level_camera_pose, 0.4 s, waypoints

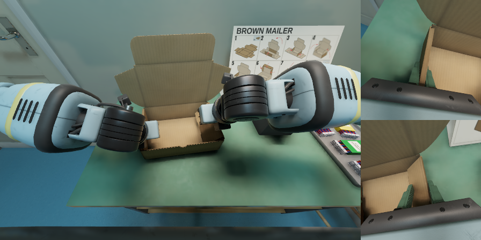R 102 327 281, -7 85 52, 99 0 14, 38. L -123 361 246, -8 84 54, 99 0 15, 9. Base. Head 0 50. Camera 389, 0 76 65, 100 0 0
R525582320493585552599500514038 L469590312492584554599500515009 B500500500 E500500

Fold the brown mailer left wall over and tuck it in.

R529586320492582557599500514009 L469590312492583556599500515007
